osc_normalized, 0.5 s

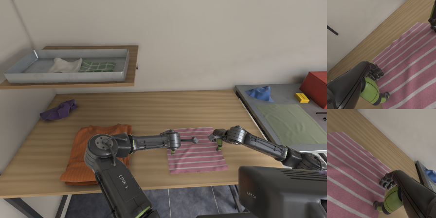R 540 -104 15, 1 0 -100, 100 2 1, 48, tips 15 16 124, 21 78 125, 4 78 125, -13 79 121, -28 81 109. L 528 139 15, 2 0 -100, -100 1 -2, 48, tips 15 -15 124, 21 -78 125, 4 -78 125, -13 -78 121, -28 -80 110. Base. Camera -46 230 777, 76 -6 -65, -6 -100 1

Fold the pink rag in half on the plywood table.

[0.000, -0.002, -0.010, 0.000, 0.000, 0.000, 0.39, 0.006, 0.102, -0.020, 0.000, -0.050, -0.006, 0.000, -0.023, -0.006, 0.000, -0.038, 0.000, 0.000, -0.036, 0.000, 0.005, 0.003, -0.013, 0.000, 0.000, 0.000, 0.40, 0.008, -0.107, -0.020, 0.000, 0.046, -0.006, 0.000, 0.027, -0.006, 0.000, 0.034, 0.000, 0.000, 0.034, 0.000, 0.000, 0.000, 0.000]
